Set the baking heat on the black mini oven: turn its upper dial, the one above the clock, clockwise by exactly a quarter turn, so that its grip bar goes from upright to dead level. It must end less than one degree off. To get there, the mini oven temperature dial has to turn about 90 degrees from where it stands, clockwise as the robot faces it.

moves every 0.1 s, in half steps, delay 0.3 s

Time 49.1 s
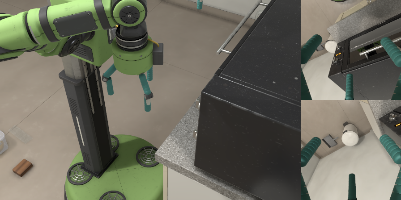C545 R489645401500600500554500584102e422606404 L523628476500600500553500585102e533586544

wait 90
R500498500 L500498500
R500492500e500492500 L500492500e500492500
R500478500e500478500 L500478500e500478500
R500462500e500462500 L500462500e500462500
R500446500e502450501 L500446500e498450499
R499434502e503442503 L499434502e497446497
R499436502e502442501 L500436500e497444497
R500440500e502444501 L500440500e498444499
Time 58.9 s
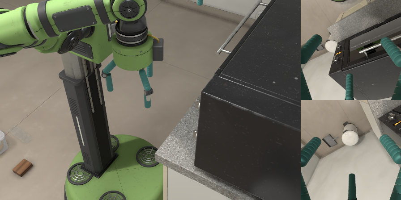C545 R489640401500600500554500584102e422601404 L524623476500600500553500585102e533582544

R500446500e500446500 L500446500e500446500
R501448498e500446500 L500448500e500446500
R500448500e500446500 L500448500e500446500
R500446500e500446500 L500448500e500446500
R500448500e500446500 L500448500e500446500
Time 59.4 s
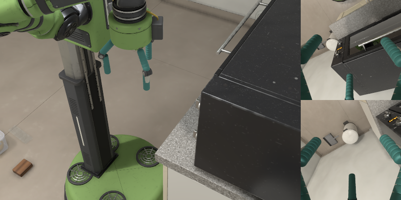C545 R489627401500600500554500584102e422590404 L523610476500600500553500585102e533570544

R500446500e500446500 L500446500e500446500
R500448500e500446500 L500448500e500446500
R500446500e500446500 L500446500e500446500
R500448500e500448500 L500448500e500446500
R500456500e500450497 L500454500e503448503
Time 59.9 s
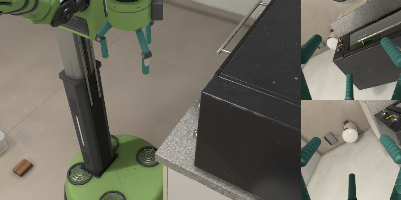C545 R489616401500600500554500584102e422578404 L523599476500600500553500585102e533559544

R500468500e498460496 L500468500e504456501
L500484500
hold
hold
hold
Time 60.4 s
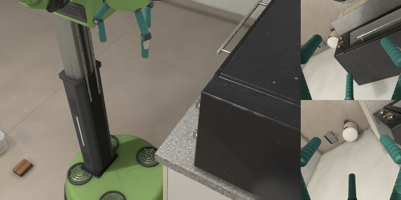C545 R489608401500600500554500584102e422569404 L523591476500600500553500585102e533549544

hold
hold
hold
hold
R501504506504498495495
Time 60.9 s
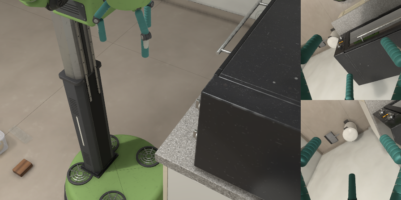C545 R489608401500600500554500584102e422569404 L523591476500600500553500585102e533549544

R503512512506498489493e484526487
R504526527513496477500e467556474
R504538539521496468500e456584465
R505548548526498462500e446602465
R508552550530500460495e444602473
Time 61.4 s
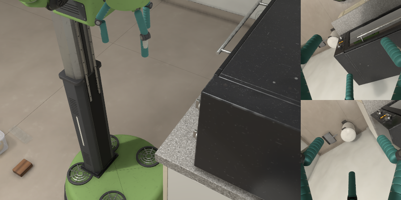C545 R490609403505600503553495585095e420572402 L524591476500600500553500585102e533549544

R513552551533504462500e444596483
R517552552534506463500
R519554553538508466500
R522554553539512467496
R523556552541514471500
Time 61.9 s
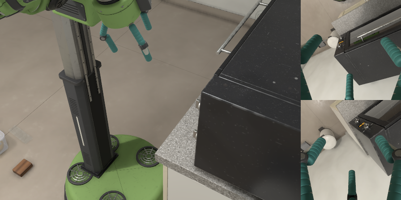C545 R492620413531592522548464580090e409592397 L523590476500600500553500585102e533549544

R527556550541516474497
R528556548542518477500
R531556548542520480500
R531556545542524483500
R533558542542526485496
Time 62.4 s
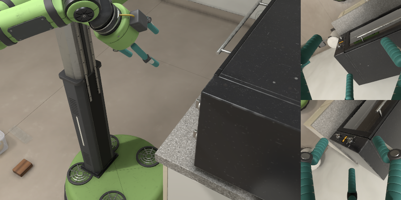C545 R497631424552575542544435561083e400607398 L523590476500600500553500585102e533549544

R533558539543526488500
R534558538542528490497
R534556535540530491500e500502500
R533556532539532493500e507496495
R533556529538532494500
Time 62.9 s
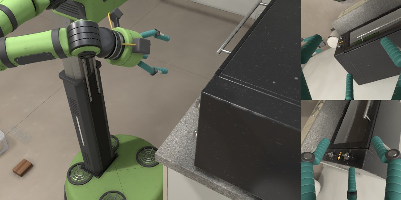C545 R504643433567554551545416531076e395614401 L523590476500600500553500585102e533549544

R531556525537534496495
R531554522535536498500
R531552519532538498500e539506480 Le500502500
R529552515532540498500e545516482
R528552513531542497496e548530482
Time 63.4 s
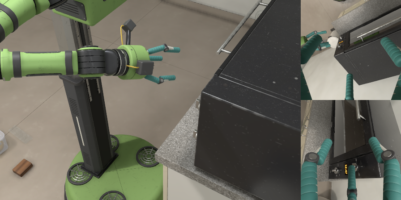C545 R511654439581537546544410496071e399613399 L523590476500600500553500585102e533549544

R527550511531546497500
R522546508527546496500
R519542502522546495497
R514542498521546493495
R512538494518546491500
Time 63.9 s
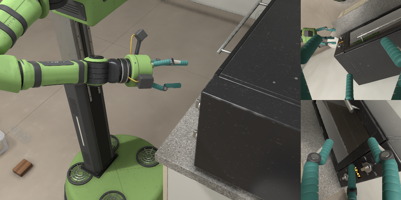C545 R516664442592527527536414465067e409618395 L523590476500600500553500585102e533549544

R508536491516548490500
R504532488512548489500
R501528486507548488495
R499524482503548487500
R495522478501550486500
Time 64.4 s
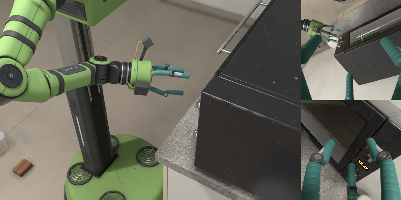C545 R519672441598520498516418445062e422630393 L523590476500600500553500585102e533549544

R490520474497550485500
R486518473495548483495e549574534
R483514473493544484500e542564534
R482510475491538485500
R485506480490530490500
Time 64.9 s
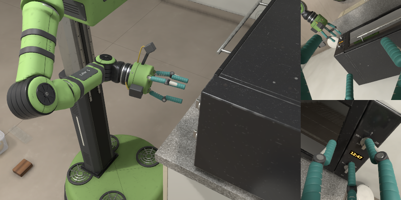C545 R518676436593510465488418444052e434646399 L523590476500600500553500585102e533549544

R488504486492520494500
R495502491495510496500
R497500495497504497497
R501500498498502499497
R500500500
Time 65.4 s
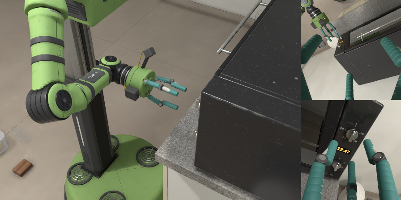C545 R515678432585501447471416453052e438653403 L523590476500600500553500585102e533549544

hold
hold
hold
hold
hold
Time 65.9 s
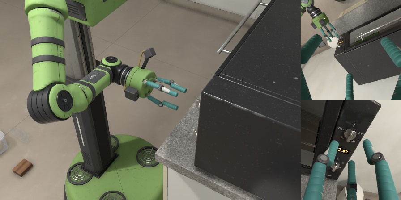C545 R515678432584500446470416454049e438654404 L523590476500600500553500585102e533549544

hold
hold
hold
hold
hold
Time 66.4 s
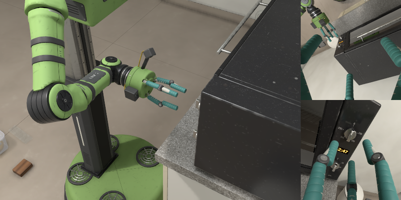C545 R515678432584500446470416454049e438654404 L523590476500600500553500585102e533549544

hold
hold
hold
hold
hold
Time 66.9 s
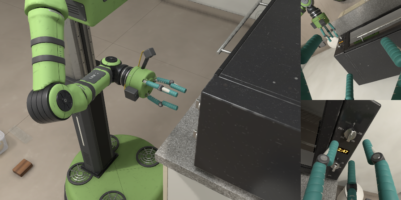C545 R515678432584500446470416454049e438654404 L523590476500600500553500585102e533549544

hold
hold
hold
hold
hold
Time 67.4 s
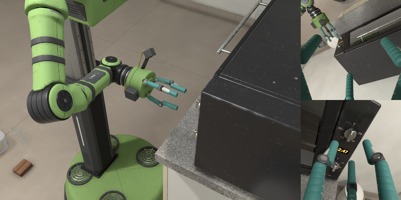C545 R515678432584500446470416454049e438654404 L523590476500600500553500585102e533549544

hold
hold
hold
hold
hold
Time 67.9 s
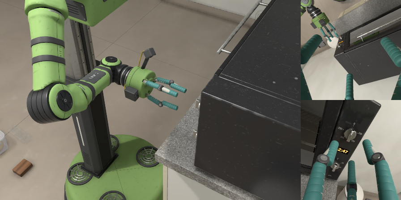C545 R515678432584500446470416454049e438654404 L523590476500600500553500585102e533549544

hold
hold
hold
hold
hold
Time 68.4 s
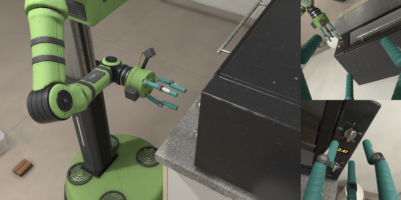C545 R515678432584500446470416454049e438654404 L523590476500600500553500585102e533549544

hold
hold
hold
hold
hold
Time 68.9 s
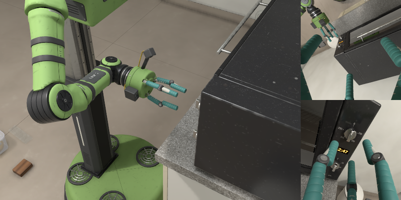C545 R515678432584500446470416454049e438654404 L523590476500600500553500585102e533549544

hold
hold
hold
hold
hold
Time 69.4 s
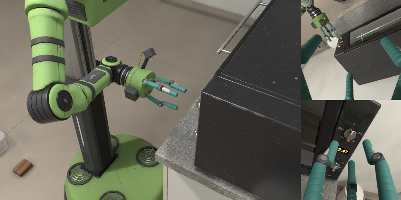C545 R515678432584500446470416454049e438654404 L523590476500600500553500585102e533549544

hold
hold
hold
hold
hold
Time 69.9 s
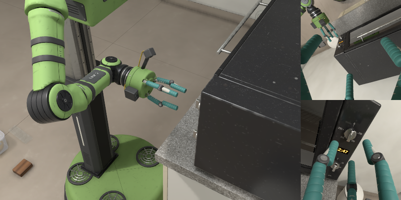C545 R515678432584500446470416454049e438654404 L523590476500600500553500585102e533549544

hold
hold
hold
hold
hold
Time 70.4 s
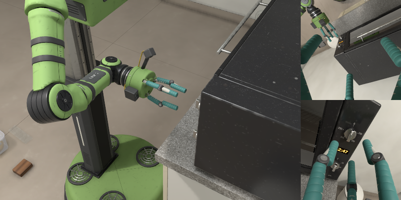C545 R515678432584500446470416454049e438654404 L523590476500600500553500585102e533549544

hold
hold
hold
R514498496
R529496490500498500500
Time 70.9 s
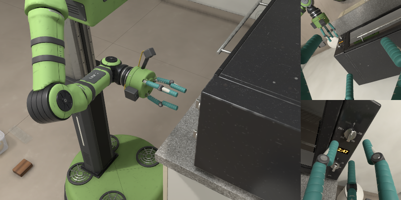C545 R515678432584500446470416454049e438654404 L523590476500600500553500585102e533549544

R550494479
R563496469
R563496466
R553498469
R537498476
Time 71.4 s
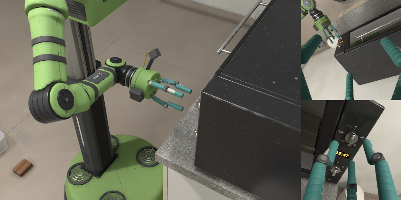C545 R521677429585500447471416454049e441652403 L523590476500600500553500585102e533549544

R524500483
hold
hold
hold
R502500501
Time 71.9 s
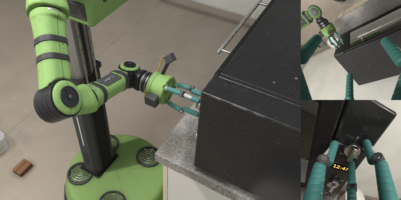C545 R529677424585500447471416454049e443650402 L523590476500600500553500585102e533549544

hold
hold
R500500500
hold
hold
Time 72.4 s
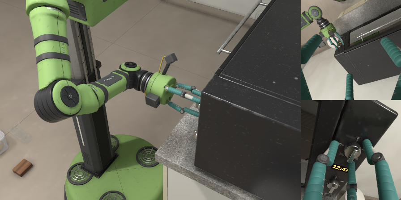C545 R530677424585500447471416454049e444650402 L523590476500600500553500585102e533549544

R498500499
R498500496
hold
hold
R498500499
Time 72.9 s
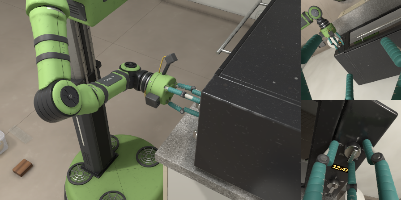C545 R529677424585500447471416454049e443650402 L523590476500600500553500585102e533549544

R498500499500500500469
hold
hold
hold
hold
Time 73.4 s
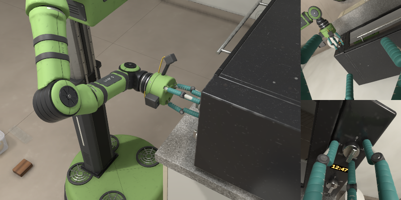C545 R529677424585500447471416454036e443650402 L523590476500600500553500585102e533549544

hold
hold
hold
hold
hold
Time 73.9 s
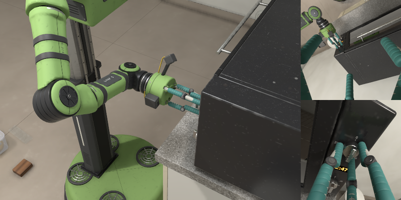C545 R529677424585500447471416454030e443650402 L523590476500600500553500585102e533549544

hold
hold
hold
R500500500512500492500e501496498
R500500500525500484500
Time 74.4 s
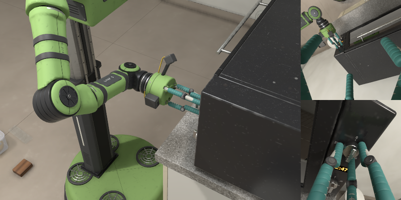C545 R529677424585500447471416454030e443650402 L523590476500600500553500585102e533549544

R500500500547498471500
R500500500563498460500
R500500500581498450500
R500500500592500443500
R500500500597500439500e481516508
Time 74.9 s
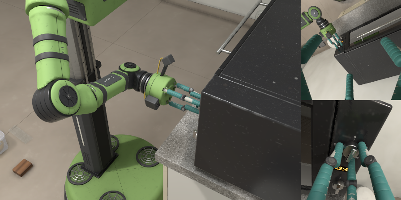C545 R529677424585500447461433437030e442651402 L523590476500600500553500585102e533549544

R500500500597500439500
R500500500592498443500
R500500500584498449500
R500500500571498457500
R500500500557498464500
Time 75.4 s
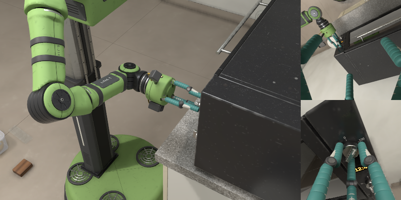C545 R529677424585500447447505415030e438654404 L523590476500600500553500585102e533549544

R500500500541500474500e496504502
R500500500531500481500
R500500500519500489500
R500500500511500493500
hold
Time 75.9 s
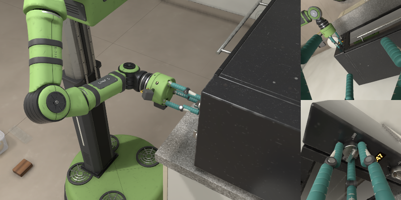C545 R529677424585500447454550426030e435656405 L523590476500600500553500585102e533549544

hold
hold
hold
hold
hold
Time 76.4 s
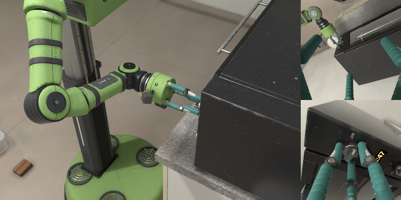C545 R529677424585500447456555429030e435656405 L523590476500600500553500585102e533549544

hold
hold
R500500500500500500540
R500500500500500500540
R500500500500500500540
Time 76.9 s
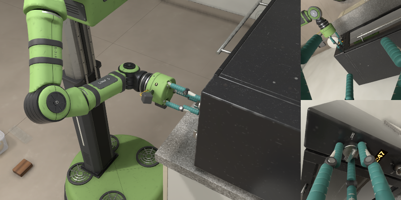C545 R529677424585500447456555429030e435656405 L523590476500600500553500585102e533549544

R500500500500500500540
R500500500500500500525
hold
hold
hold
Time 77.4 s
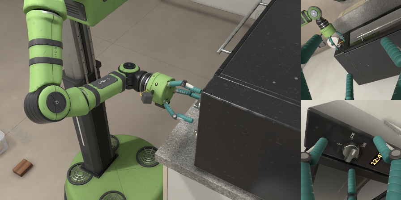C545 R529677424585500447456555429095e435656405 L523590476500600500553500585102e533549544

R499500502
R489500507
R475500516
R451500530
R433500541
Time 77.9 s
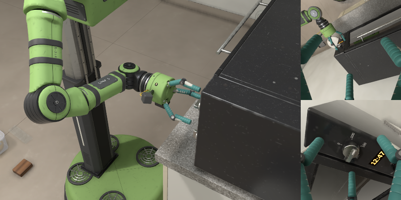C545 R529677424585500447456555429095e435656405 L523590476500600500553500585102e533549544

R420500549
R423500548
R437500540e474508510
R459500526e485504506
R479500514
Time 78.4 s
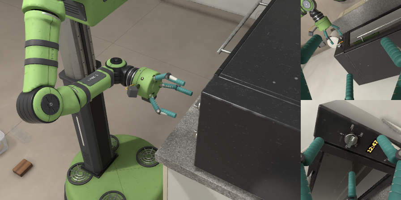C545 R516677432585500447456555429095e428658407 L523590476500600500553500585102e533549544

hold
hold
hold
hold
hold
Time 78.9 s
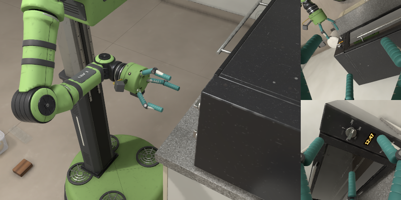C545 R511677435585500447456555429095e426659408 L523590476500600500553500585102e533549544

hold
hold
hold
hold
hold
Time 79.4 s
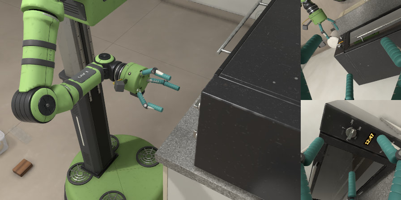C545 R510677436585500447456555429095e426659408 L523590476500600500553500585102e533549544

hold
hold
hold
hold
hold
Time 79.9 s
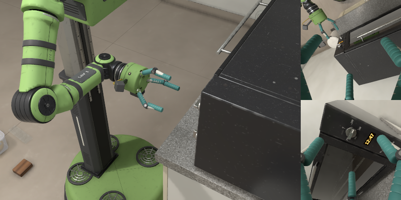C545 R511677436585500447456555429095e426659408 L523590476500600500553500585102e533549544

hold
hold
hold
hold
hold
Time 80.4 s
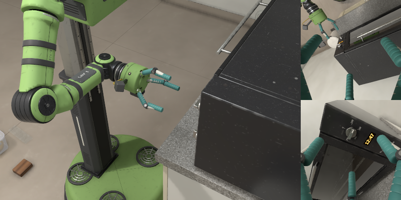C545 R511677436585500447456555429095e426659408 L523590476500600500553500585102e533549544

hold
hold
hold
hold
hold
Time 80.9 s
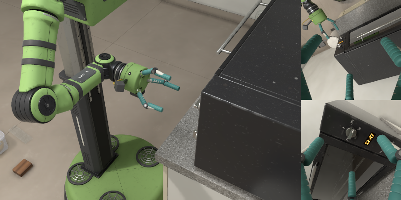C545 R511677436585500447456555429095e426659408 L523590476500600500553500585102e533549544

hold
hold
hold
hold
hold
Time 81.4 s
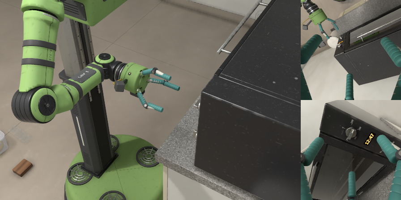C545 R511677436585500447456555429095e426659408 L523590476500600500553500585102e533549544

hold
hold
hold
hold
hold
